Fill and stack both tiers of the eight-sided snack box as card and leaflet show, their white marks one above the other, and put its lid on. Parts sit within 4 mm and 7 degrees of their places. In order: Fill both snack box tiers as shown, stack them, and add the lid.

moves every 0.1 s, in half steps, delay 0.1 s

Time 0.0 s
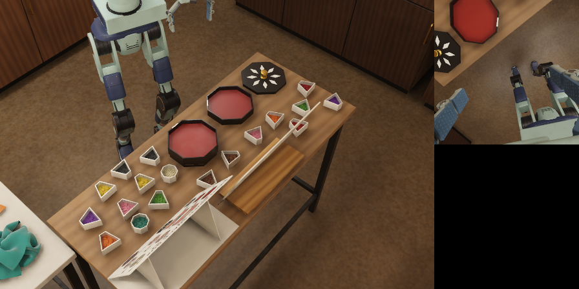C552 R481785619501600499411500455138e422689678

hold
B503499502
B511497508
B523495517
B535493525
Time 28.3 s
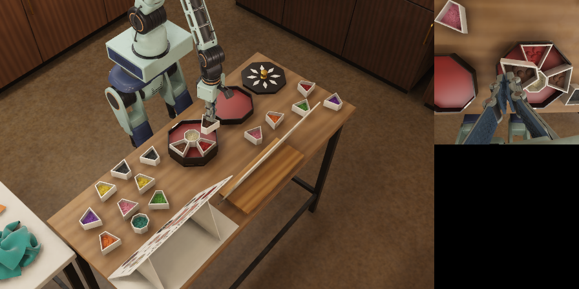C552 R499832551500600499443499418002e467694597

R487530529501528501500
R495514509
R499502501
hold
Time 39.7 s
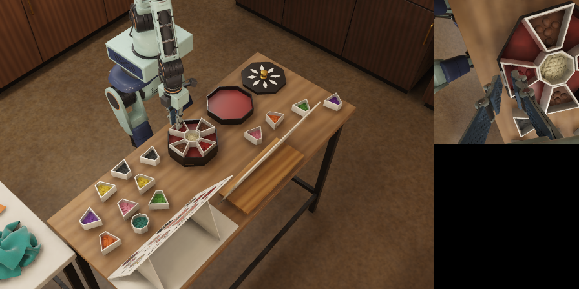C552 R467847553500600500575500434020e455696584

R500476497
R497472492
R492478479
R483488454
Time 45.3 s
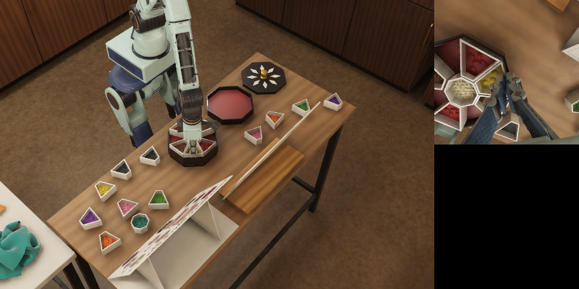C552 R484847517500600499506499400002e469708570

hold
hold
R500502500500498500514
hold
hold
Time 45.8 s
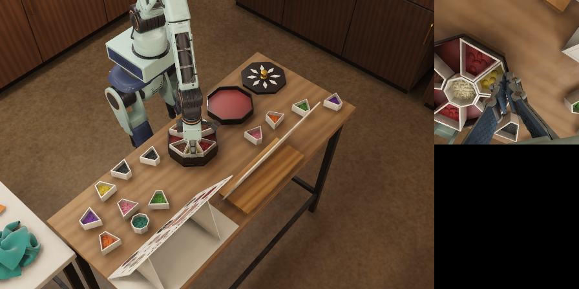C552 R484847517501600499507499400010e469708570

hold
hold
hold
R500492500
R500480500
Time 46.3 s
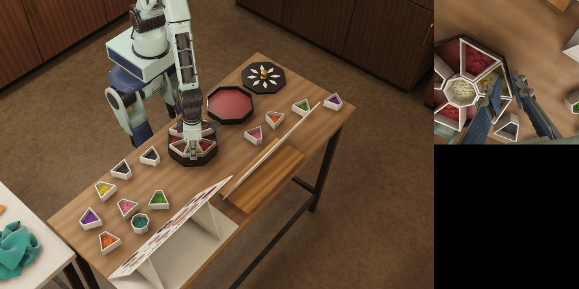C552 R484846517500600499507499400020e469708570

R497466494
R491458486
R478466465501502501500
R463484440
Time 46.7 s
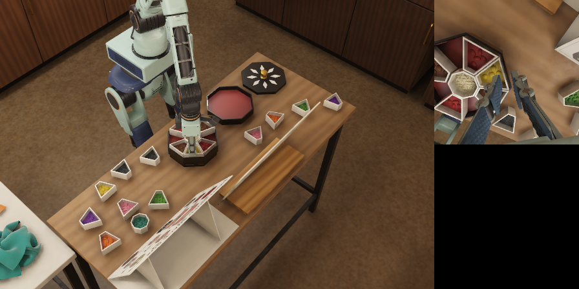C552 R482838514500600499507499400020e466706572

R451498418
R440500400500502500500
R433502393
R430506390499502499500
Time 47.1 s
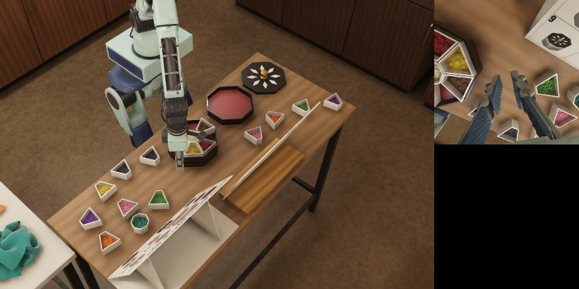C552 R470838493500600500505501400020e461713561

R433518393499502499500e475562433
R440538403
R457548426
R473544456
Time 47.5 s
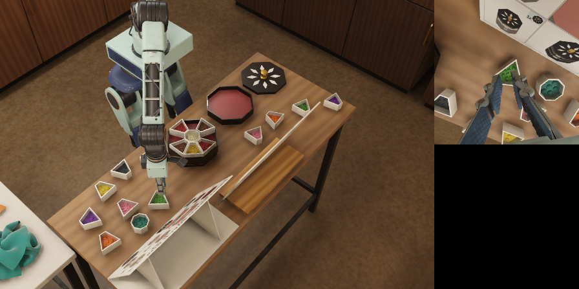C552 R456845473500600501504501400020e456728546

R489528479
hold
R500502497
hold
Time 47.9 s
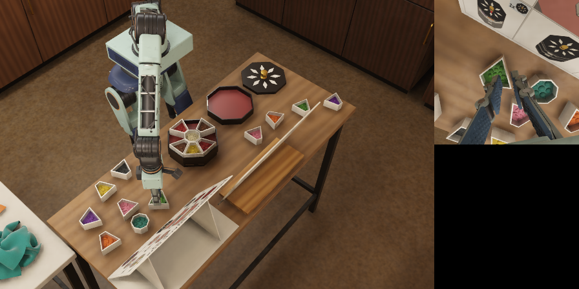C552 R455848470500600500504500400020e455732544

hold
R501510501500502500500
R501522501
R501532501
R500534500
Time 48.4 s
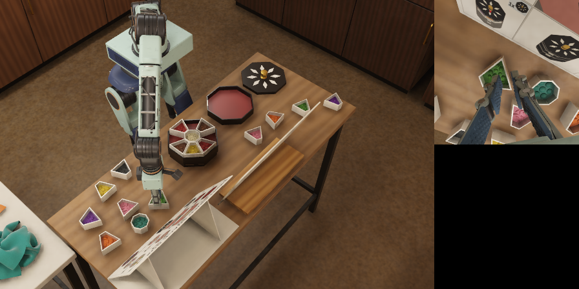C552 R455852470500600500504500400020e455734543

R500526500
R500516500500500500480
hold
hold
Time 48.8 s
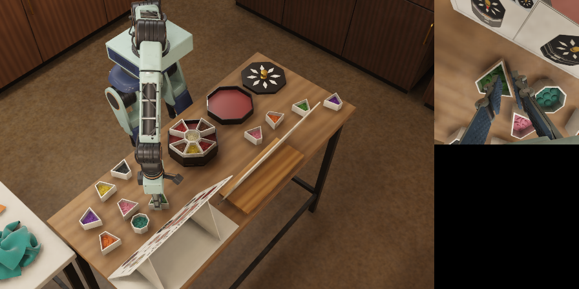C552 R455857471500600500504500400017e455736542

hold
hold
hold
R500498500
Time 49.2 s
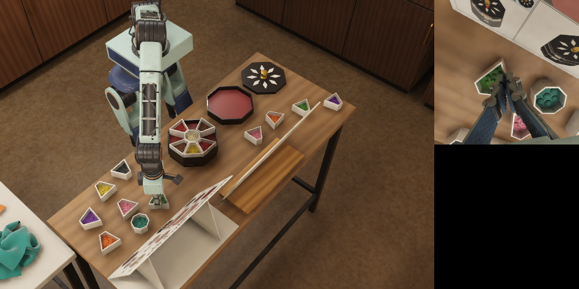C552 R455857470500600500504500400002e455736542

R502484504500502500500
R502466510500508500500
R504438534500524500500
R505418562501542501500
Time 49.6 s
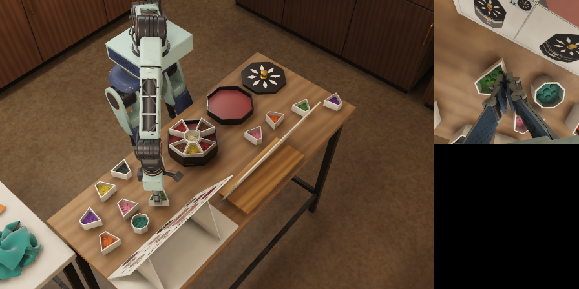C552 R455849474500600500495500400002e456729546

R509418593501562501500
R511436617501578501500
R513464633501586501500
R514486637504588501500
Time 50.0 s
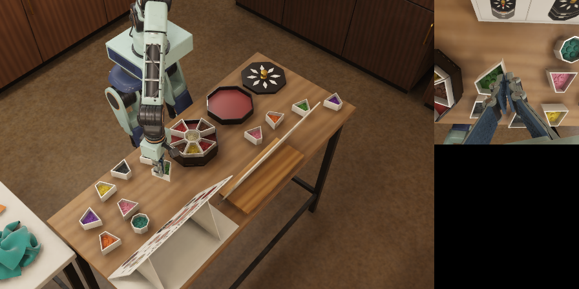C552 R458836497500600498444498417002e461709565

R511498634504586501500e529452580
R511500634504586501500e525456581
R511498628503584500500e517462579
R509498613503576500500e508470570
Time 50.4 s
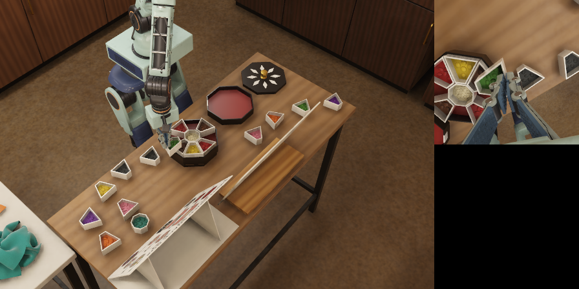C552 R461835526500600499406500467002e466699583

R507500578504552501500e503480547
R504500542503528503500
R502502516501514501500
hold
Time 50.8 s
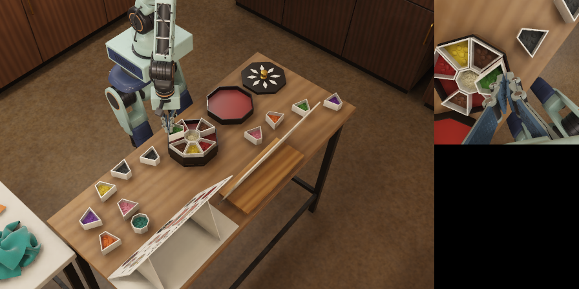C552 R462836537500600500400500494002e466696590

hold
hold
R500504500500498500500
R500512500
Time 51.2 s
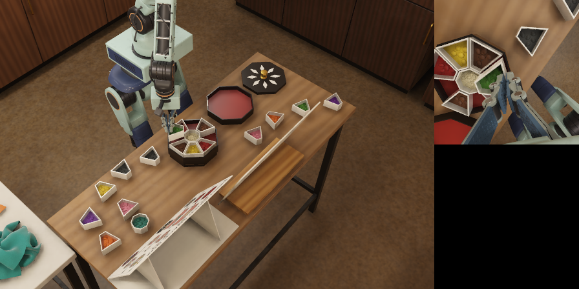C552 R462836537500600500400500494002e466696590

R497524500
R497534500
R500538500
R500536500
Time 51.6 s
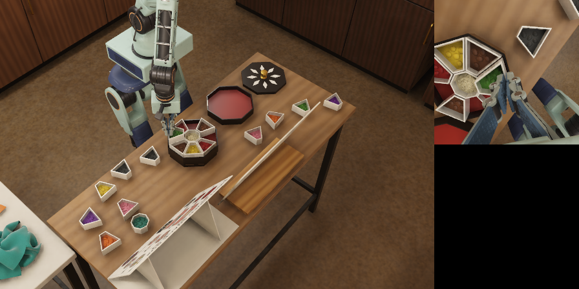C552 R462843537499600500400499494002e468699584

R500528500
R500518500
R500506500
hold
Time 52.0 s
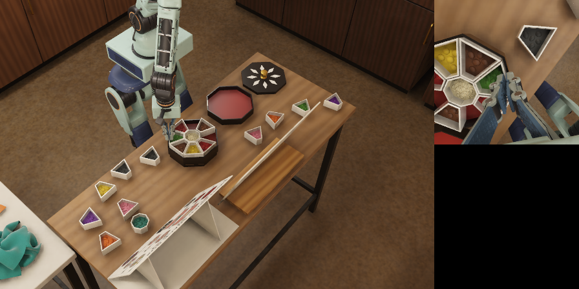C552 R462847537500600500400500494002e469701581

hold
R500500500500500500514
hold
hold
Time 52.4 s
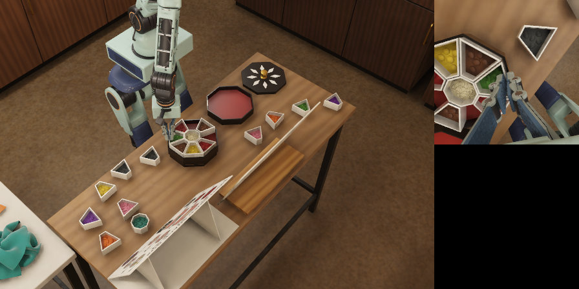C552 R462847537500600500400500494014e469701581

hold
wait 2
R500494500
R500480500
R496466496500496500500
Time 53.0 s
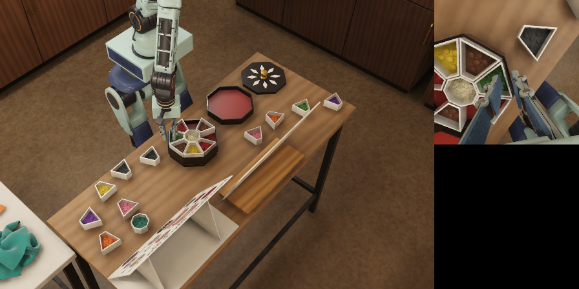C552 R462846537500600500400500494020e469700582

R486458489500492500500
R468466473500480500500
R446484455500468500500
R426496436501454499500
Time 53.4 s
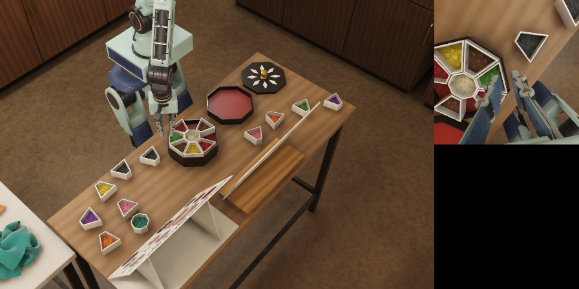C552 R457838533500600499402500482020e463698583

R410500424501442499500
R401502418500434500500
R400502417500432500500
R401502418500432500500e446534441
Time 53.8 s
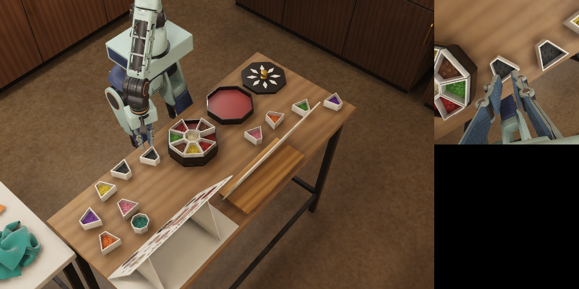C552 R437838517500600500418500442020e452703570

R400504417499430499500e442538442
R407518421499436499500
R411538425497442500500
R430548443497458500500
